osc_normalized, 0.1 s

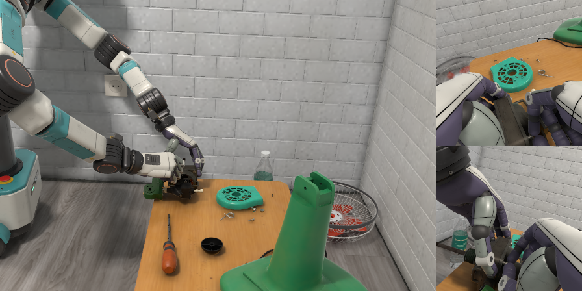R 569 -319 328, 42 43 -80, 91 -18 37, 0, tips 18 40 103, 19 55 103, 7 34 81, -8 30 73, -18 32 66. L 598 -304 331, -14 -45 -88, -98 16 7, 73, tips 13 -8 123, 21 -97 121, 4 -95 123, -12 -95 120, -28 -91 104. Camera 435 -1469 951, 20 89 -41, 98 -20 4

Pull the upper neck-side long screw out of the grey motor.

[0.002, -0.002, 0.001, -0.010, -0.020, -0.007, 1.00, 0.000, 0.007, -0.002, 0.006, -0.009, -0.008, 0.000, 0.001, -0.006, 0.000, 0.000, 0.000, 0.001, -0.001, -0.006, 0.000, 0.000, 0.000, 0.000, 0.000, 0.000, -0.25, 0.000, 0.000, 0.000, 0.000, 0.000, 0.000, 0.000, 0.000, 0.000, 0.000, 0.000, 0.000, 0.000, 0.000, 0.000]
